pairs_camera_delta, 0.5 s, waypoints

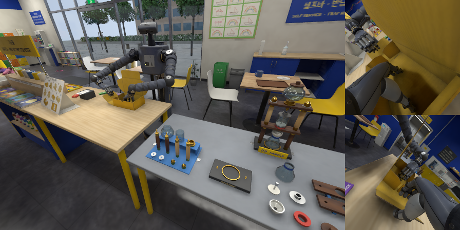R -620 -205 1453, 31 88 36, 84 -8 -54, 40, tips 16 10 125, 21 64 126, 4 66 125, -12 67 122, -27 74 110. L -392 -105 1377, 5 82 57, 74 35 -57, 95, tips 16 11 123, 21 -97 127, 5 -102 125, -13 -102 121, -28 -100 104. Base. Camera 1394, -4 -86 -51

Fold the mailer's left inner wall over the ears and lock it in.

R: position x=+5 y=+3 z=-4 rotation rx=+1.3 ry=-2.9 rz=+0.8 grip=-23 thumb thumb_x=-1 thumb_y=+2 thumb_z=+0 index index_x=+0 index_y=-12 index_z=+0 middle middle_x=+0 middle_y=-10 middle_z=+0 ring ring_x=+0 ring_y=-10 ring_z=+0 little little_x=+0 little_y=-9 little_z=+0 | L: position x=+3 y=+9 z=+5 rotation rx=+0.6 ry=+0.3 rz=-0.4 grip=-15 thumb thumb_x=-1 thumb_y=-6 thumb_z=+2 index index_x=+0 index_y=-3 index_z=-1 middle middle_x=-1 middle_y=+1 middle_z=+0 ring ring_x=+0 ring_y=+0 ring_z=+0 little little_x=+0 little_y=-1 little_z=+0 | base forward=+0 left=+0 turn_left=+0.0
